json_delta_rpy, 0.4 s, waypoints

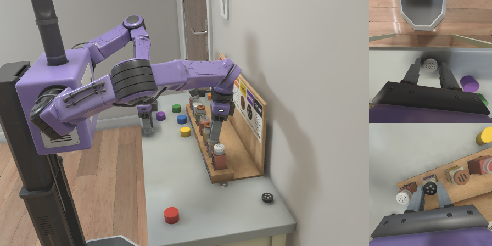R 526 -167 111, -19 3 -98, 17 99 0, 32. L 309 92 21, 0 0 -100, 16 99 0, 47. Base. Camera 340 -1089 660, 9 88 -47, 99 -13 -7

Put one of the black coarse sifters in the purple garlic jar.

{"right": {"position": {"x": 0.1, "y": 0.0, "z": -2.2}, "rotation": {"roll": 0.0, "pitch": 0.1, "yaw": 0.0}, "grip": 0.50}, "left": {"position": {"x": 1.1, "y": -0.2, "z": -0.2}, "grip": 0.07}}
